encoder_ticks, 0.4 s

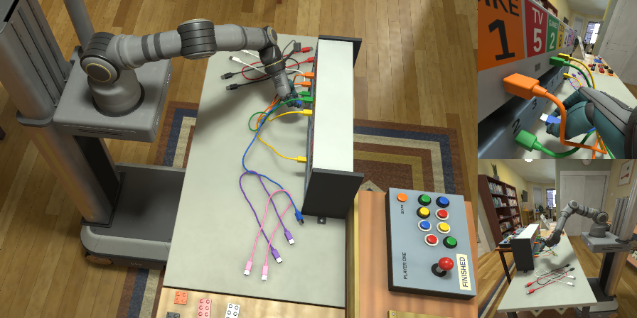R joints 4 65 44 88 80 -80 4, 565 102 91, 59 -2 -80, -2 -100 0, 4, tips 9 26 105, 13 49 106, 5 37 55. Torso joints 583. Base. Camera 491 -824 1262, -6 51 -86, 99 12 0
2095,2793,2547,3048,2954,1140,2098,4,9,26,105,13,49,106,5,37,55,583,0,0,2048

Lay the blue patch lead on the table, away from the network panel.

2089,2807,2543,3010,2953,1147,2075,0,13,36,102,14,40,103,5,37,55,583,0,0,2048
